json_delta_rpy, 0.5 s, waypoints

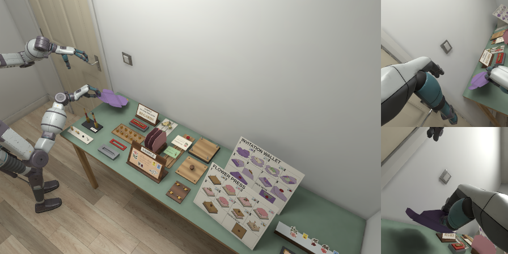R 687 54 175, 79 -3 -62, 62 -1 79, 0, tips 22 47 153, 31 62 154, 6 65 153. L 617 237 357, 33 1 -94, -94 14 -32, 119, tips 21 14 152, 30 -130 154, 6 -130 154. Base. Camera 626 -1592 1466, 32 60 -73, 90 -43 4

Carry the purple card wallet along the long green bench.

{"right": {"position": {"x": -7.6, "y": -3.3, "z": -74.0}, "rotation": {"roll": 0.0, "pitch": 1.3, "yaw": -0.1}, "thumb": {"thumb_x": 3.0, "thumb_y": 13.0, "thumb_z": -5.0}, "index": {"index_x": -1.4, "index_y": -10.2, "index_z": -4.3}, "middle": {"middle_x": 0.0, "middle_y": -5.0, "middle_z": -3.0}}, "left": {"position": {"x": 0.1, "y": 0.0, "z": 0.2}}}
